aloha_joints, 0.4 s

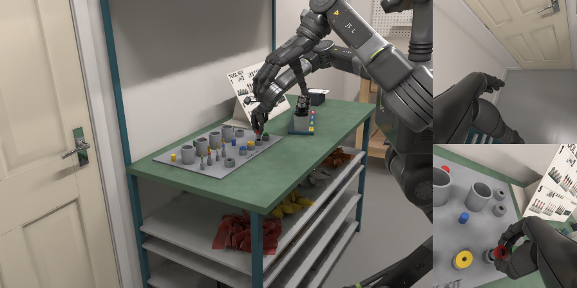R joints 102 58 -121 102 -124 82 -64, 483 -402 74, 0 0 -100, 44 -90 0, 21, tips 15 27 124, 23 63 126, 6 62 125, -10 40 62, -21 39 56. L joints 124 60 -79 111 86 -105 61, 407 292 422, 0 0 -100, -97 -25 0, 96, tips 15 12 123, 21 -106 124, 4 -106 125, -13 -107 122, -28 -104 102. Torso joints 336. Base. Camera 437 1245 668, 13 -92 -37, -99 -12 -5
[2.167, 1.054, -1.376, 1.932, 1.502, -1.837, 1.058, 1.00, 0.015, 0.012, 0.123, 0.021, -0.106, 0.124, 0.004, -0.106, 0.125, -0.013, -0.107, 0.122, -0.028, -0.104, 0.102, 1.775, 1.004, -2.104, 1.781, -2.167, 1.432, -1.110, 0.21, 0.015, 0.027, 0.124, 0.023, 0.063, 0.126, 0.006, 0.062, 0.125, -0.010, 0.040, 0.062, -0.021, 0.039, 0.056, 0.336, 0.000, 0.000, 0.000]

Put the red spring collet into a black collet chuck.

[2.167, 1.054, -1.376, 1.932, 1.501, -1.837, 1.058, 1.00, 0.015, 0.012, 0.123, 0.021, -0.106, 0.124, 0.004, -0.106, 0.125, -0.013, -0.107, 0.122, -0.028, -0.104, 0.102, 1.782, 1.004, -2.100, 1.781, -2.160, 1.439, -1.118, 0.06, 0.016, 0.041, 0.120, 0.022, 0.056, 0.124, 0.006, 0.055, 0.122, -0.010, 0.040, 0.058, -0.021, 0.040, 0.053, 0.336, 0.000, 0.000, 0.000]
